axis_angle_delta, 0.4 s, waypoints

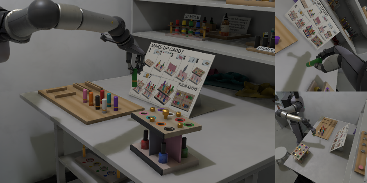R 320 -500 1001, 0 0 -100, 91 -41 0, 12, tips 13 26 104, 20 51 106, 5 51 105, -9 35 47. Base. Camera -838 -1145 1327, 84 46 -30, 48 -88 2

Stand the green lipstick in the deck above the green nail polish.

position: -8.4 -14.6 1.1; rotation: 0.00 0.01 -1.00 28.6; gripper: 0.0; thumb: 0.2 1.4 -0.5; index: -0.2 -0.7 -0.2; middle: 0.0 -0.6 -0.3; ring: 0.0 0.0 0.1
base: 0.0 0.0 0.0
